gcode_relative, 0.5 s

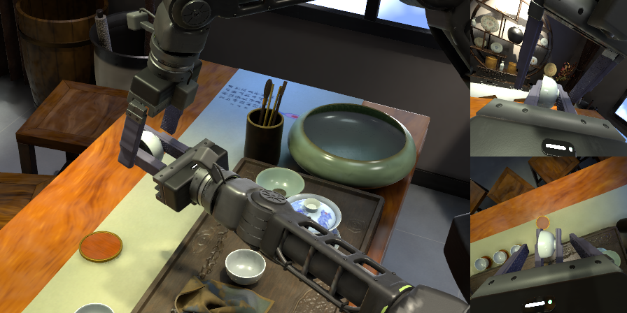R 603 -416 249, 16 -20 -97, -79 -61 0, 100. L 613 -440 235, 43 -90 0, -89 -42 15, 33. Camera 857 443 865, -34 -74 -58, -92 38 6

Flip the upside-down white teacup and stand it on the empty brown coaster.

T1 G91 G1 X0.3 Y-0.5 Z0.2
T2 G91 G1 X0.3 Y0.8 Z-0.7 A35.7 B-50.9 C-17.0 S0.3
